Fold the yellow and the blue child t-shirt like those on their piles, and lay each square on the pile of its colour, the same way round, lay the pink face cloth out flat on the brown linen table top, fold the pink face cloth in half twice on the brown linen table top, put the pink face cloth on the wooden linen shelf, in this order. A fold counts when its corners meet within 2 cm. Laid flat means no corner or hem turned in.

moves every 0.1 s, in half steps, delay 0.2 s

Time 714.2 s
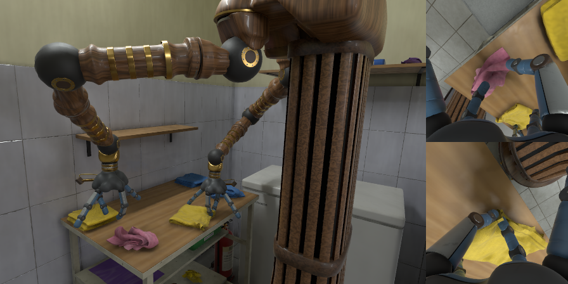C511 R503647548496600493450492414001t500491681i640500662m500512681r359500662e560530628 L402620485500600500412500548055t500537679i646500657m500463679r357500661e413489401

Ri492500505r508500505
Ri492500505r508500505
Ri492500505r508500505
Ri492500505r508500505
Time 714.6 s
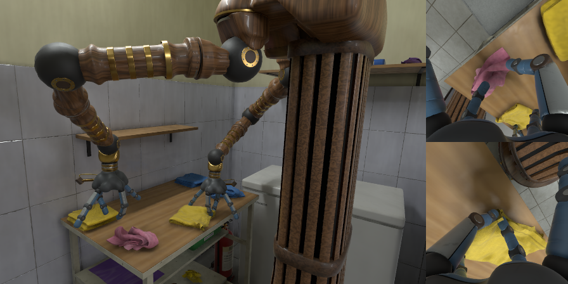C511 R503647548496600493450492414001t500491682i631500669m500512681r369500669e560530629 L402620485500600500412500548055t500537679i646500657m500463679r357500661e414489401

Ri491500505r509500505
Ri493500504r507500504
Ri495500502r505500503
Ri496500502r504500502
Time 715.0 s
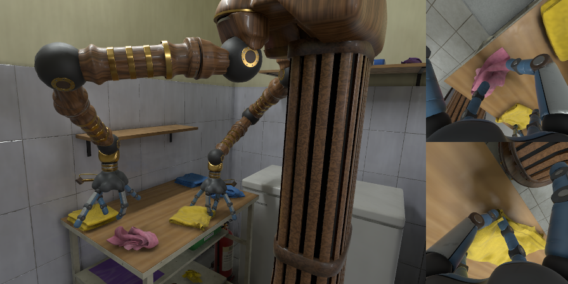C511 R503647548496600493450492414001t500491682i621500675m500512681r378500675e560530629 L402620485500600500412500548055t500537679i646500657m500463679r357500661e414489401

Rr502500501
Ri498500501r501500500
Rr501500500
hold
Rr502500500
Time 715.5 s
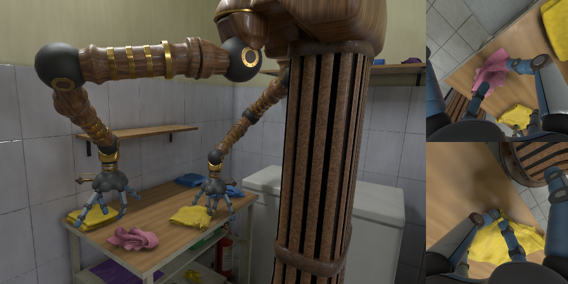C511 R503646548496600493450492414001t500491682i616500677m500512681r384500677e560530628 L402620485500600500412500548055t500537679i646500657m500463679r357500661e413489401

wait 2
R503494500
R503488500
R500482500
R499478498
R496480501502496499500
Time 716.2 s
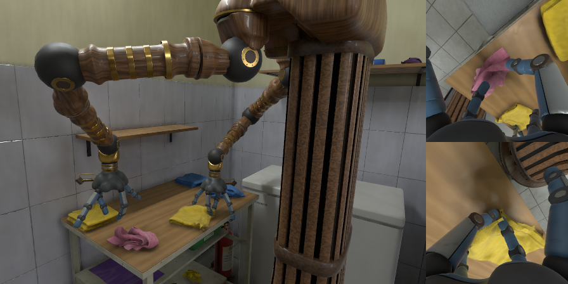C511 R503645548496600493450492414001t500491682i616500677m500512681r385500677e560528629 L402620485500600500412500548055t500537679i646500657m500463679r357500661e414489401

R495482504506492498500
R491484507508490497500
R486486508508490497500
R486490508508490497500
